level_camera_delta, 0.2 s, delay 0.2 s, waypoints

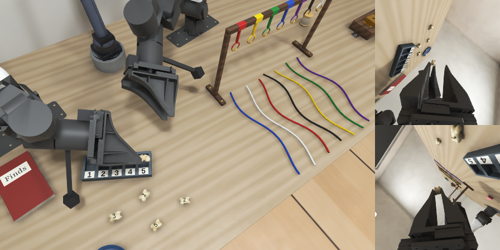R -86 488 210, 95 29 11, -30 77 57, 15. L -23 469 312, 2 35 -94, 41 -85 -31, 36. Camera 599, 4 86 52, 100 -4 0

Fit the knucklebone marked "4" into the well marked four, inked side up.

R494509503533546512496 L504500572536476528507
